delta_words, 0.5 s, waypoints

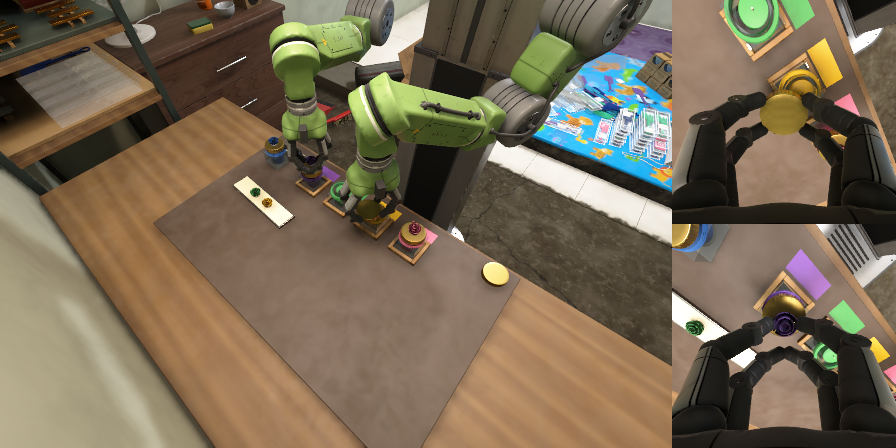R -78 502 537, 0 100 0, 100 0 4, 20, tips 19 -16 146, 18 19 146, -18 5 146, -18 -5 146. L 53 503 398, 0 100 10, 97 -2 23, 34, tips 19 25 147, 18 -26 146, -18 -25 146, -18 25 146. Base. Camera 606, -3 81 58, 100 3 0

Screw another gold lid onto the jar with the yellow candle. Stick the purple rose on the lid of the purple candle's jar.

R right 0 tipaway 0 close 15t500511496i500485495m500483492r500517492 L right 18 down 4 away 19 tipaway 1 ccw 5 tipright 1 close 15t500488497i500516495m500517494r500484495 B500500500
